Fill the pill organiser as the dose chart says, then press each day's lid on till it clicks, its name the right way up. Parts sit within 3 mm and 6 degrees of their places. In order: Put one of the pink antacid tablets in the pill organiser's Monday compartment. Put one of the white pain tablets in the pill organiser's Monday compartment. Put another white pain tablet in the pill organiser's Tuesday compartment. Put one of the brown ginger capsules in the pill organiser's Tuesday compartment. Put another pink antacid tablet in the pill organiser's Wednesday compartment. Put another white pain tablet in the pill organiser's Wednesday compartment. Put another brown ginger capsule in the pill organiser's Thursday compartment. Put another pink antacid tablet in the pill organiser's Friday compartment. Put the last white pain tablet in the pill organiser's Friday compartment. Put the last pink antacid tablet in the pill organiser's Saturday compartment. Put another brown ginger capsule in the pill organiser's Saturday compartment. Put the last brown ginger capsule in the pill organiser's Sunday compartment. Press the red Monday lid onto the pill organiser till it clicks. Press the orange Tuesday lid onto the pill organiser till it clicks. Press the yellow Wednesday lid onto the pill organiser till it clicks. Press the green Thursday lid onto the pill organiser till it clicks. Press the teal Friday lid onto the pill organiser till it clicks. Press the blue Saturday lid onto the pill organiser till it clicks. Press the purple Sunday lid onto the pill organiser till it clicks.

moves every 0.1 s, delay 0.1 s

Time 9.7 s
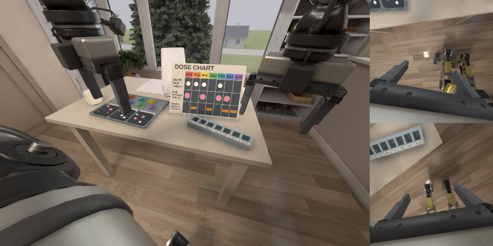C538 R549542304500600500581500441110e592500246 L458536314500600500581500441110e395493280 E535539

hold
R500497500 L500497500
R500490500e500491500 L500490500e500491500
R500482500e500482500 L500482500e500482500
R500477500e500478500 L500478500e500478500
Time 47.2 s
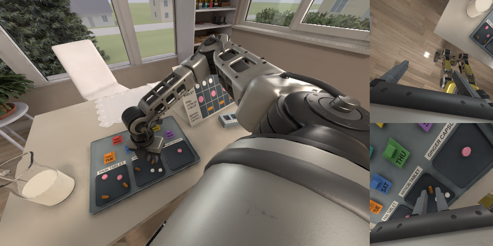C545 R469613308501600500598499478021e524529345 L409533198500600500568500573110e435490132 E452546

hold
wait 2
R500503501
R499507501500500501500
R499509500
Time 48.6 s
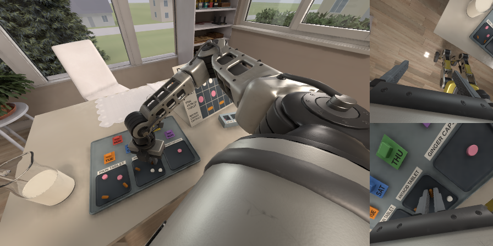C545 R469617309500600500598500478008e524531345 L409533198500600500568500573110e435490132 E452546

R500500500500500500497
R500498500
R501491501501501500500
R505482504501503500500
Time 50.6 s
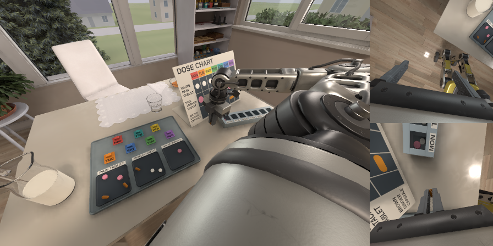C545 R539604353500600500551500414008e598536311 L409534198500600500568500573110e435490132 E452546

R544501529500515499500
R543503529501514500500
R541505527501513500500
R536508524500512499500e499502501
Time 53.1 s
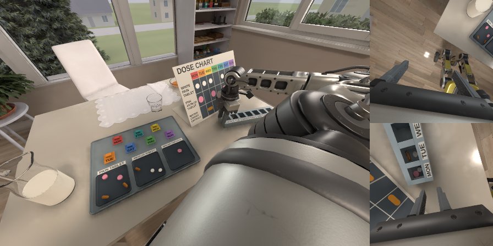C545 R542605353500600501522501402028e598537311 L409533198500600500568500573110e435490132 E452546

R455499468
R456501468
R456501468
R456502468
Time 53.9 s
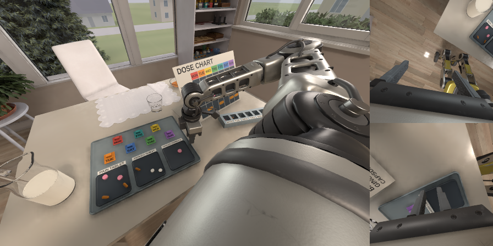C545 R503607326500600500522500402028e567528339 L409534198500600500568500573110e435490132 E452546

R482514488
R492513495
R498509498
R500504500
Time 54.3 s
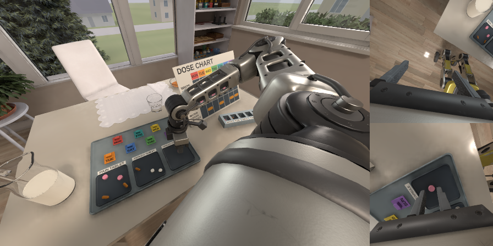C545 R495612321500600500522500402028e558530342 L409534198500600500568500573110e435490132 E452546

hold
hold
hold
R501504500
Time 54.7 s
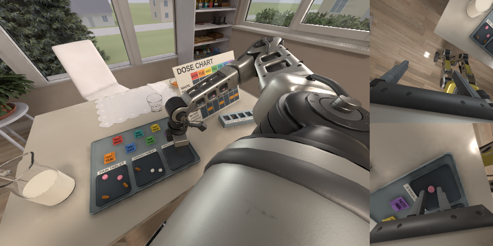C545 R496613321500600500522500402028e559530342 L409534198500600500568500573110e435490132 E452546

R501507500
R501508501500500499500
R500508501500500499497
R500506500500500500500
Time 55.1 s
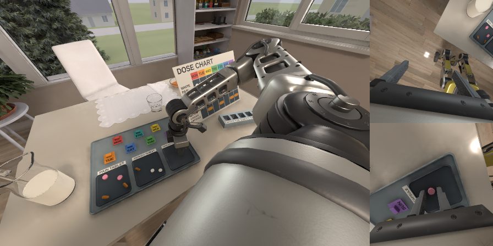C545 R496616321501600500522500402028e557531342 L409534198500600500568500573110e435490132 E452546

R500503500500500500497
hold
R500500500500500500497
hold
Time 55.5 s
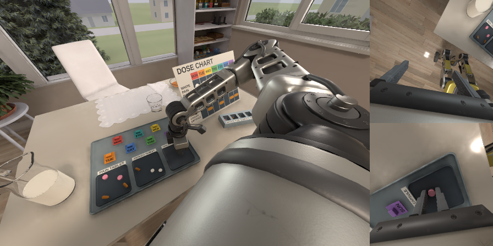C545 R496617321501600500522500402018e557531343 L409534198500600500568500573110e435490132 E452546

R500500500500500500497
hold
R500500500500500500497
R500498500
R501491500500500501500
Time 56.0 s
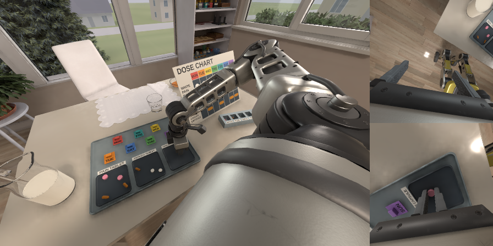C545 R496617321501600500522500402017e557531343 L409534198500600500568500573110e435490132 E452546

R505484502
R517478509
R529476516
R538481520
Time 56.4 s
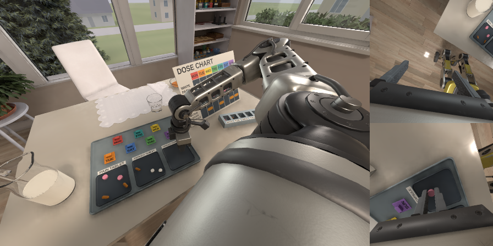C545 R501609324500600500522500402017e571529337 L409534198500600500568500573110e435490132 E452546

R543487523
R545493524
R545496524e542513459
R545498524e534512461
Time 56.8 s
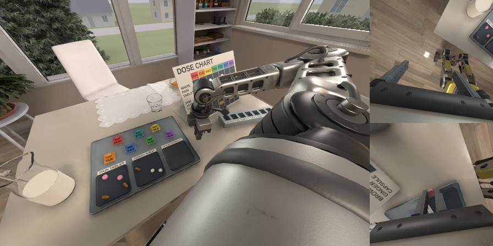C545 R521604333499600500522500402017e592534319 L409534198500600500568500573110e435490132 E452546

R545499524e528508463
R546500524e521507467
R544500525e516506472
R544500525e512503477
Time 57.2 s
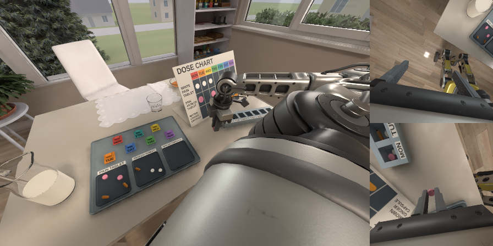C545 R541603344499600500522500402016e602537304 L409533198500600500568500573110e435490132 E452546

R544500526e509500482
R544501527e506501487
R543501528e503501493
R541500530
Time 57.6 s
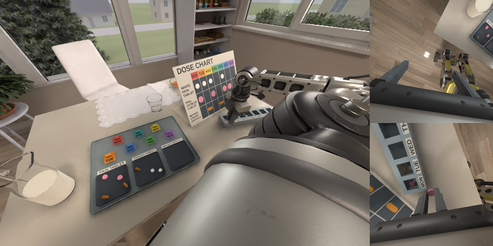C545 R561604355499600500522500402016e605537298 L409534198500600500568500573110e435490132 E452546

R538500532e497500507
R530504533e494500513
R520509531e491498519
R511514520e492500516
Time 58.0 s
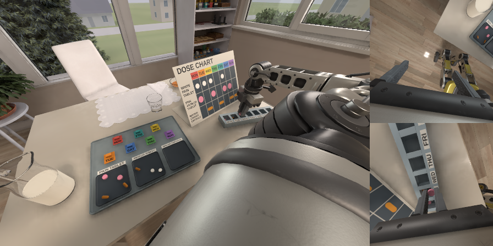C545 R576605369499600500522500402016e602537304 L409533198500600500568500573110e435490132 E452546

R504515508
R501511502
R500506500
R499502500
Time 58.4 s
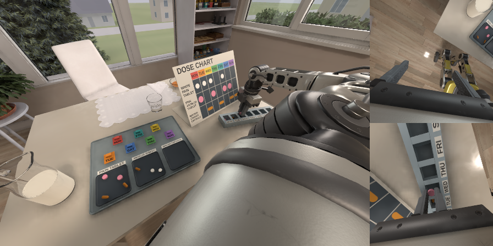C545 R578610372500600500522500402016e601537306 L409533198500600500568500573110e435490132 E452546

hold
hold
hold
R500500500500500500509
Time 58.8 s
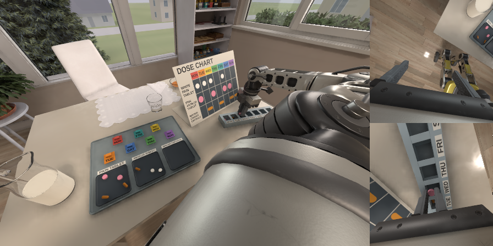C545 R578610373500600500522500402016e601537306 L409533198500600500568500573110e435490132 E452546

hold
hold
hold
R498497498
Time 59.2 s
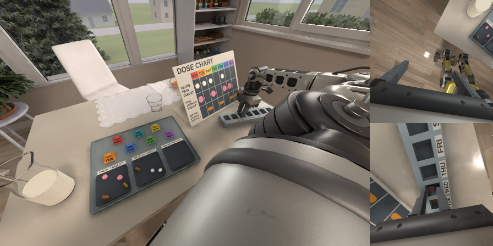C545 R578610373500600500522500402025e601537306 L409533198500600500568500573110e435490132 E452546

R494491495
R484489488
R470490479e504501492
R461493473e503502494
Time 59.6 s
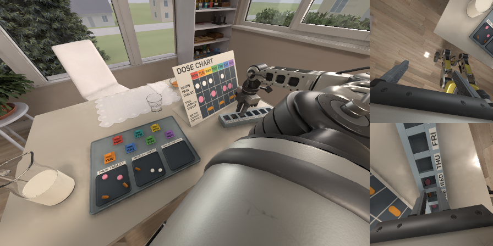C545 R571606367500600500522500402025e602537304 L409533198500600500568500573110e435490132 E452546

R457495471e501500498
R457497469500500500500e499499502
R457499470e497499506
R457500470e494499511
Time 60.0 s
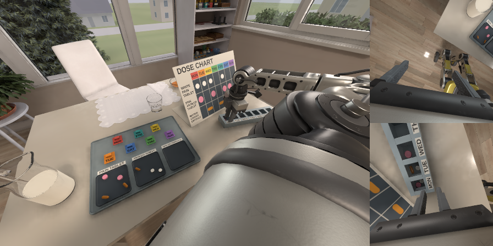C545 R551605354500600501522501402025e602537304 L409533198500600500568500573110e435490132 E452546

R457500470e491497516
R457500470e488494521
R457500470e482495526
R457500470e478493530
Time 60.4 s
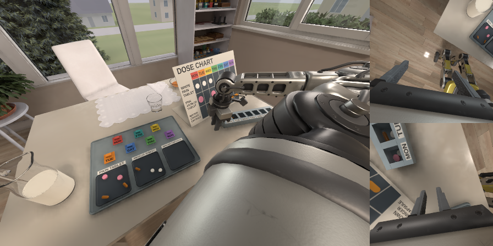C545 R532605341500600501522501402025e597535314 L409533198500600500568500573110e435490132 E452546

R457500470e472492533
R457500469
R457500470
R457500470
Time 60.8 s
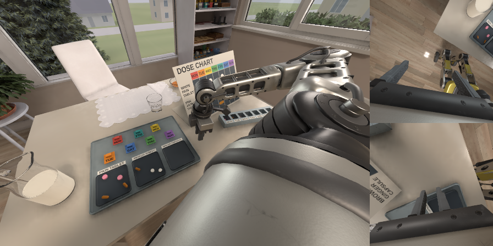C545 R512605328500600501522501402025e582531330 L409533198500600500568500573110e435490132 E452546

R457500470
R457500470e439489528
R457501470e433490522
R457501470
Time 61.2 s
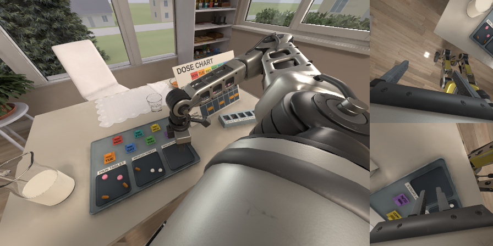C545 R493605315500600501522501402025e554526343 L409533198500600500568500573110e435490132 E452546

R457503469
R459505471
R462508474
R472511480e459506495
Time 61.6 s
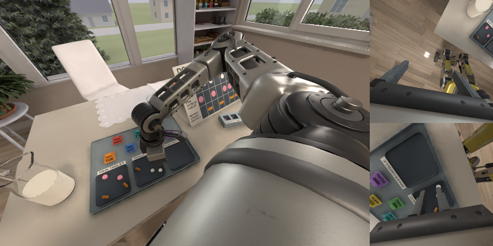C545 R474607302500600501522500402025e527528345 L409534198500600500568500573110e435490132 E452546

R485514489e475505496
R494513496e491507498
R498508500e499506500
R500503501e501503500
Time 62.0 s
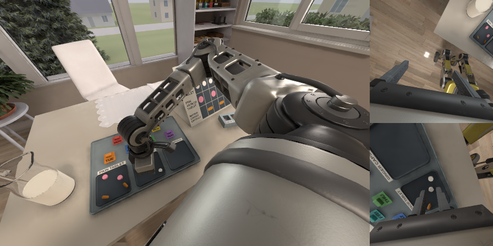C545 R470612300500600500522500402025e520531344 L409534198500600500568500573110e435490132 E452546

R500501500
hold
R500500500
hold
R501502500
R501506499
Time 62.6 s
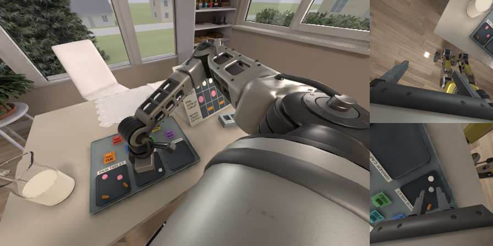C545 R470613300500600500522500402025e520531344 L409533198500600500568500573110e435490132 E452546

R501508499
R500508500
R500507500500500500497
R500504500
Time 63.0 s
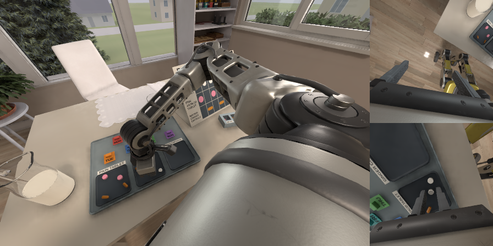C545 R470616299500600500522500402024e520533344 L409533198500600500568500573110e435490132 E452546

R500502500500500500497
hold
R500500500500500500497
hold
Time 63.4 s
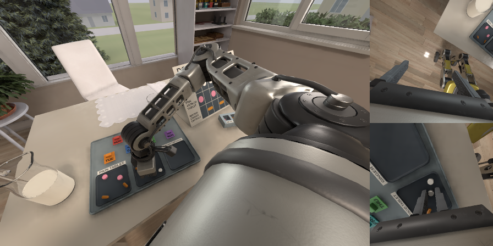C545 R470617299500600500522500402016e519533344 L409533198500600500568500573110e435490132 E452546

R500500500500500500497
hold
R500500500500500500497
R501495501
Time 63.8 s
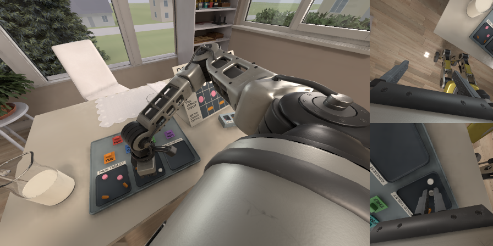C545 R470617299500600500522500402013e519533344 L409533198500600500568500573110e435490132 E452546

R502486502
R510479507
R525475516
R536478524e554484505
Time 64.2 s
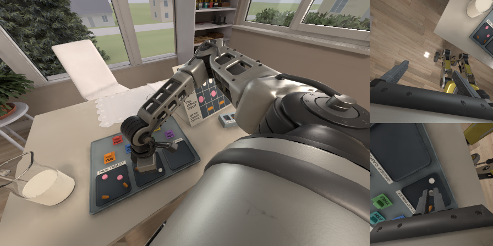C545 R474610302500600500522500402013e529529345 L409533198500600500568500573110e435490132 E452546

R542485528499500499500e562488500
R544491529
R545495530
R545498530
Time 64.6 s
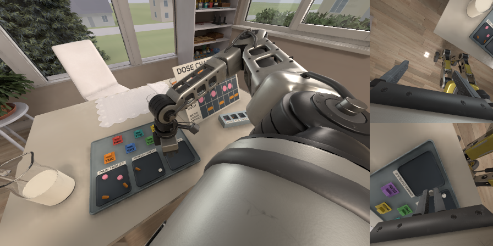C545 R493604314500600499522499402013e559527342 L409534198500600500568500573110e435490132 E452546

R545499529
R545500529
R545500530
R545500531
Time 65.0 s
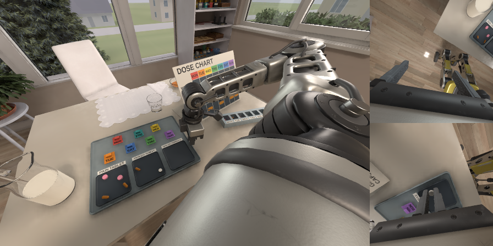C545 R513603326500600499522499402013e586532327 L409534198500600500568500573110e435490132 E452546

R546500530e538514459
R546501530e531514461
R545501530e523511466
R544500530
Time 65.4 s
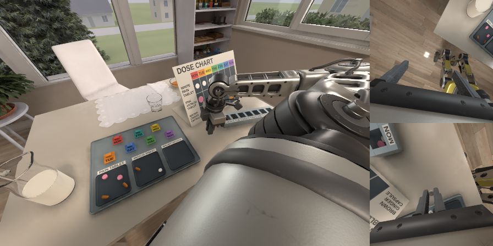C545 R534603340500600499522499402013e599537309 L409533198500600500568500573110e435490132 E452546

R544500530
R545500530
R545501530e506504487
R545502530e504504491
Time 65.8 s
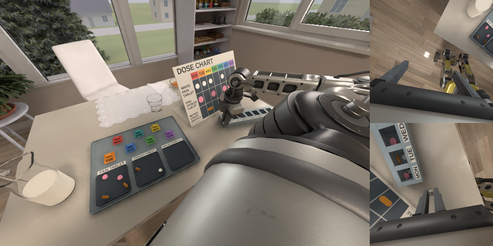C545 R554604353500600499522499402013e604538301 L409534198500600500568500573110e435490132 E452546

R545502530e501502497
R543503529e500500500
R540506527e498501504
R531510521
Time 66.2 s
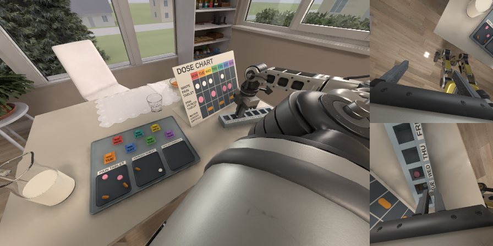C545 R574605365500600499522499402013e603539301 L409534198500600500568500573110e435490132 E452546

R517513512
R507512506
R502508502
hold
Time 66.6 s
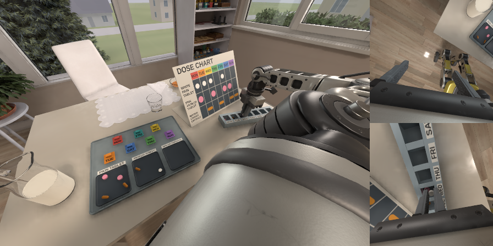C545 R581610370500600499522499402013e602538303 L409533198500600500568500573110e435490132 E452546

R500501500
hold
hold
hold
R499500500500500500508
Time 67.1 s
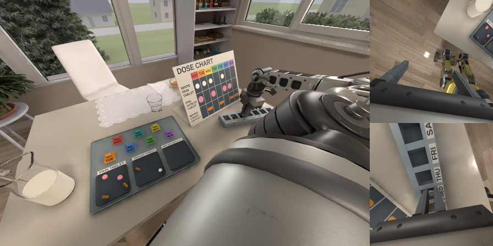C545 R581610370501600499522499402013e602538303 L409533198500600500568500573110e435490132 E452546

hold
R500500500
hold
R498497498
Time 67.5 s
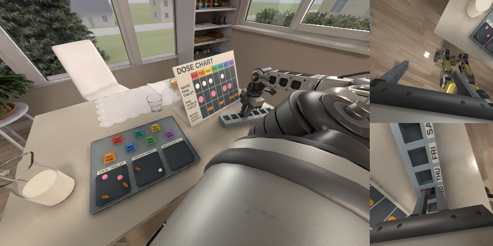C545 R581610370501600499522499402021e602538303 L409533198500600500568500573110e435490132 E452546

R493491496501501501500
R482488490501503501500
R468490482500505500500e503502493
R458493476500506500500
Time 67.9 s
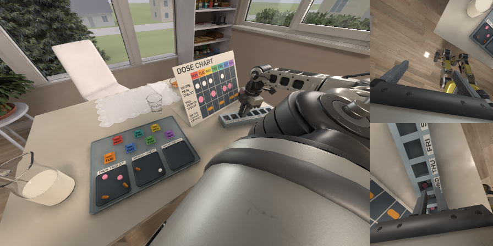C545 R573606365500600500518500402021e603539301 L409534198500600500568500573110e435490132 E452546

R455495474500507500500
R455497473499507500500e497498507
R454499474499507501500e495501510
R454500474500507501500e493498514
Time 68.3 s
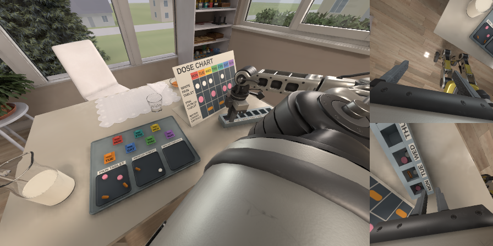C545 R552605354500600500507500400021e602538303 L409533198500600500568500573110e435490132 E452546

R454500474500507500500e490497519
R454500473500507500500e486496524
R454499474500507501500e482492528
R455500473499507500500e476491533
